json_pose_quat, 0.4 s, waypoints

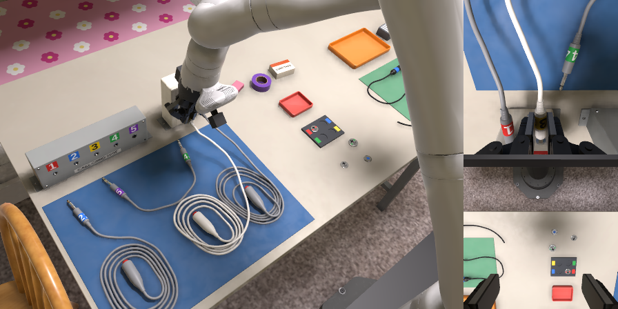R 375 23 259, 0 0 -100, 0 100 0, 85. L 676 402 81, 24 -1 -97, 1 100 0, 12. Camera 164 763 776, 42 -43 -80, -60 -79 11
{"right": {"position": [0.375, 0.023, 0.259], "rotation": [0.001, -0.001, 1.000, 0.000], "gripper": 0.085}, "left": {"position": [0.676, 0.402, 0.081], "rotation": [0.118, 0.003, 0.993, -0.002], "gripper": 0.012}}

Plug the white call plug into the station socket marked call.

{"right": {"position": [0.376, 0.023, 0.259]}, "left": {"position": [0.691, 0.402, 0.081], "rotation": [0.132, 0.004, 0.991, 0.001], "gripper": 0.000}}
